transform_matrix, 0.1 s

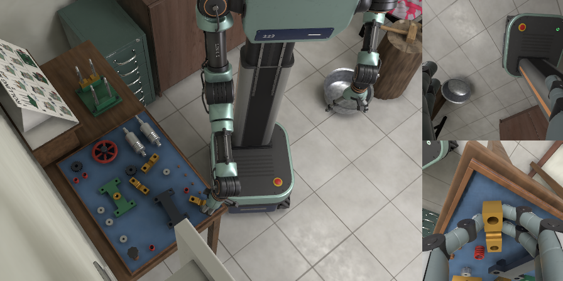R 449 -268 829, -11 -26 -96, 93 -37 -1, 16, tips 0 -16 144, 12 16 146, -12 17 146. L 92 310 874, 0 0 -100, 0 -100 0, 126, tips 0 75 145, 12 -74 147, -12 -74 147. Base. Camera 1024 -322 2446, -46 5 -89, 6 100 2
right matrix: 0.350 0.931 -0.107 0.449 0.894 -0.366 -0.259 -0.268 -0.280 -0.005 -0.960 0.829; gripper: 0.016; thumb: 0.000 -0.016 0.144; index: 0.012 0.016 0.146; middle: -0.012 0.017 0.146
left matrix: 1.000 0.000 -0.002 0.092 0.000 -1.000 -0.001 0.310 -0.002 0.001 -1.000 0.874; gripper: 0.126; thumb: 0.000 0.075 0.145; index: 0.012 -0.074 0.147; middle: -0.012 -0.074 0.147
base: 0.000 0.000 0.000

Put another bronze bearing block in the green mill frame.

right matrix: 0.350 0.931 -0.106 0.450 0.894 -0.365 -0.259 -0.267 -0.280 -0.005 -0.960 0.830; gripper: 0.000; thumb: 0.000 -0.001 0.138; index: 0.012 0.004 0.141; middle: -0.012 0.002 0.141
base: 0.000 0.000 0.001
